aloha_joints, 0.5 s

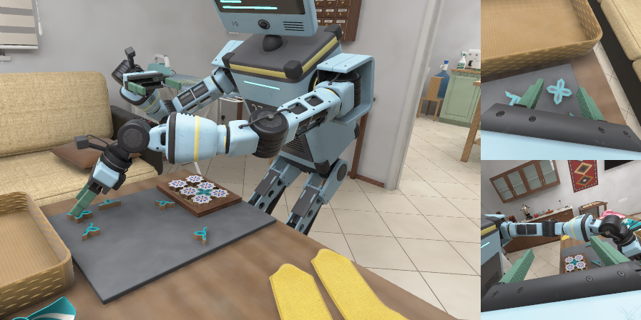R joints 77 29 -22 103 -63 71 -41, 506 -79 283, -8 99 -7, 100 7 -6, 110. L joints 106 6 -66 43 -124 53 10, 793 59 52, 58 -27 -77, -42 -91 -1, 65. Torso joints 329. Base. Camera 975 820 442, -62 -70 -35, -76 65 6
[1.842, 0.103, -1.156, 0.747, -2.163, 0.921, 0.171, 0.59, 1.349, 0.509, -0.382, 1.796, -1.102, 1.234, -0.710, 1.00, 0.329, 0.000, 0.000, 0.000]

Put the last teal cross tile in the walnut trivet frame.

[1.830, 0.086, -1.158, 0.708, -2.162, 0.893, 0.153, 0.59, 1.349, 0.509, -0.382, 1.796, -1.102, 1.234, -0.710, 1.00, 0.329, 0.000, 0.000, 0.000]
